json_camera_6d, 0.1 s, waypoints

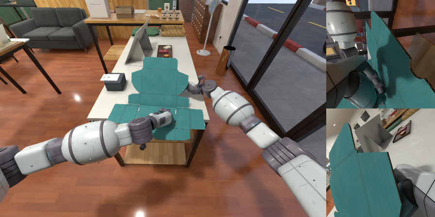R 40 -115 838, -92 38 12, -16 -63 76, 85, tips 22 5 153, 30 111 154, 5 112 155. L -26 28 724, -25 -27 93, -97 12 -22, 0, tips 22 -49 151, 29 -67 153, 6 -71 154. Base. Head 0 47. Camera 1373, 0 -68 -73
{"right": {"position": [0.040, -0.115, 0.838], "rotation": [-0.361, -0.677, -0.641, -0.165, -0.631, 0.758], "gripper": 0.085, "thumb": [0.022, 0.005, 0.153], "index": [0.030, 0.111, 0.154], "middle": [0.005, 0.112, 0.155]}, "left": {"position": [-0.026, 0.028, 0.724], "rotation": [0.054, 0.955, 0.293, -0.967, 0.123, -0.223], "gripper": 0.000, "thumb": [0.022, -0.049, 0.151], "index": [0.029, -0.067, 0.153], "middle": [0.006, -0.071, 0.154]}, "base": [0.000, 0.000, 0.000], "head": [-0.002, 0.822]}

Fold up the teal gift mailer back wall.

{"right": {"position": [0.039, -0.106, 0.820], "rotation": [-0.394, -0.658, -0.642, -0.086, -0.669, 0.738], "gripper": 0.086, "thumb": [0.022, 0.005, 0.153], "index": [0.030, 0.111, 0.154], "middle": [0.006, 0.111, 0.154]}, "left": {"position": [-0.028, 0.032, 0.728], "rotation": [0.069, 0.958, 0.278, -0.965, 0.135, -0.226], "gripper": 0.010, "thumb": [0.022, -0.043, 0.154], "index": [0.031, -0.075, 0.155], "middle": [0.006, -0.073, 0.155]}, "base": [0.000, 0.000, 0.000], "head": [-0.004, 0.821]}
